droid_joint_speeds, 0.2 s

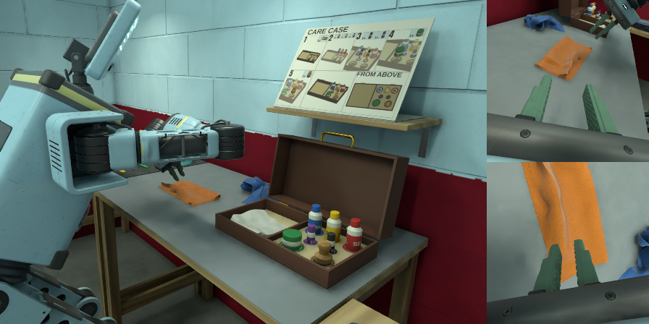R joints 122 25 -93 129 -123 86 17, 446 -27 96, 50 16 -85, 86 -5 50, 18. L joints 108 89 -96 108 -11 53 -103, 442 319 123, 25 -94 -25, -97 -26 -1, 41. Torso joints 353. Base. Camera -245 -1086 477, 67 70 -25, 72 -69 3

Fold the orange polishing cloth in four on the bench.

[-0.07, -0.17, 0.12, -0.27, 0.19, 0.14, 0.36, 0.84, 0.00, 0.00, 0.00, 0.00, 0.00, 0.00, 0.00, 0.62, 0.000, 0.000, 0.000, 0.00]
